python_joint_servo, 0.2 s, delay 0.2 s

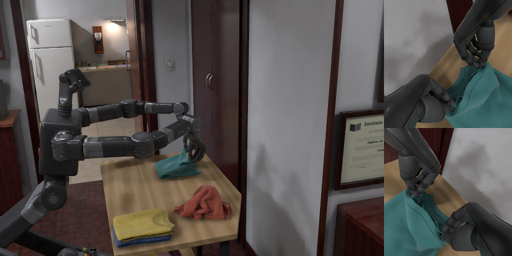R joints 99 16 -82 55 92 -75 22, 640 -53 91, -39 10 -92, 87 37 -33, 0, tips 16 46 124, 21 58 125, 5 56 125, -12 52 122, -28 54 109. L joints 102 18 -89 52 100 -73 12, 643 75 91, -40 -6 -92, -83 44 33, 0, tips 13 -49 123, 22 -53 126, 3 -55 125, -13 -47 122, -27 -49 109. Torso joints 180. Base. Camera 231 -1894 834, 21 93 -30, 97 -23 -3
right.servo_j([1.736, 0.284, -1.439, 0.959, 1.598, -1.314, 0.377])
right.gripper.move(0.000)
right.move_thumb(0.016, 0.046, 0.124)
right.move_index(0.021, 0.058, 0.125)
right.move_middle(0.005, 0.056, 0.125)
right.move_ring(-0.012, 0.052, 0.122)
right.move_little(-0.028, 0.054, 0.109)
left.servo_j([1.788, 0.306, -1.556, 0.912, 1.751, -1.281, 0.217])
left.gripper.move(0.000)
left.move_thumb(0.013, -0.049, 0.123)
left.move_index(0.022, -0.053, 0.126)
left.move_middle(0.003, -0.055, 0.125)
left.move_ring(-0.013, -0.047, 0.122)
left.move_little(-0.027, -0.049, 0.109)
torso.move(0.180)
base.move(0.000, 0.000, 0.000)

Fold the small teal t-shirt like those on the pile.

right.servo_j([1.680, 0.202, -1.444, 0.766, 1.613, -1.289, 0.263])
right.move_thumb(0.020, 0.081, 0.102)
right.move_index(0.020, 0.039, 0.117)
right.move_middle(0.005, 0.044, 0.120)
left.servo_j([1.716, 0.208, -1.544, 0.703, 1.751, -1.282, 0.098])
left.move_thumb(0.020, -0.082, 0.102)
left.move_index(0.019, -0.027, 0.113)
left.move_middle(0.005, -0.047, 0.120)
